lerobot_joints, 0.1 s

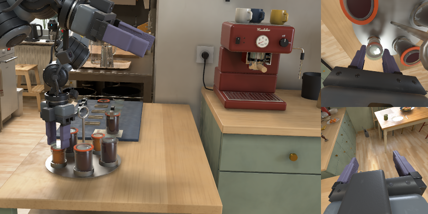R joints -7 22 -6 135 10 -59 16, 526 -291 1227, 93 -9 -36, -10 -100 1, 94. L joints 57 22 -109 104 -66 -36 47, 268 70 882, 0 -1 -100, 85 -52 0, 44. Torso joints 606. Base. Camera 544 -961 1302, 3 96 -28, 100 -1 4
{"right_j1.pos": -7.4, "right_j2.pos": 22.1, "right_j3.pos": -5.6, "right_j4.pos": 134.5, "right_j5.pos": 10.3, "right_j6.pos": -58.9, "right_j7.pos": 15.7, "right_grip.pos": 100, "left_j1.pos": 57.3, "left_j2.pos": 21.6, "left_j3.pos": -108.6, "left_j4.pos": 103.7, "left_j5.pos": -65.7, "left_j6.pos": -36.3, "left_j7.pos": 47.5, "left_grip.pos": 47, "t1.pos": 606.4, "forward.pos": 0.0, "left.pos": 0.0, "turn_left.pos": 0.0}

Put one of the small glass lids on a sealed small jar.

{"right_j1.pos": -7.4, "right_j2.pos": 22.1, "right_j3.pos": -5.6, "right_j4.pos": 134.5, "right_j5.pos": 10.3, "right_j6.pos": -58.9, "right_j7.pos": 15.7, "right_grip.pos": 100, "left_j1.pos": 57.3, "left_j2.pos": 21.6, "left_j3.pos": -108.6, "left_j4.pos": 103.7, "left_j5.pos": -65.7, "left_j6.pos": -36.3, "left_j7.pos": 47.5, "left_grip.pos": 61, "t1.pos": 606.4, "forward.pos": 0.0, "left.pos": 0.0, "turn_left.pos": 0.0}
